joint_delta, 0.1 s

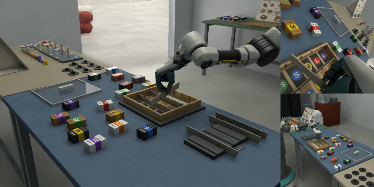R joints 23 32 73 -5 -84 61, 466 -574 84, -7 -2 -100, 31 -95 0, 0, tips 16 41 124, 22 56 124, 4 53 122, -10 40 66, -22 39 60. Torso joints 421. Base. Camera 1221 155 499, -60 -70 -38, -76 65 -2

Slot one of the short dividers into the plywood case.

R558508388472508551500t500512495i500495498m500496498r500500500l500500500 B500500500
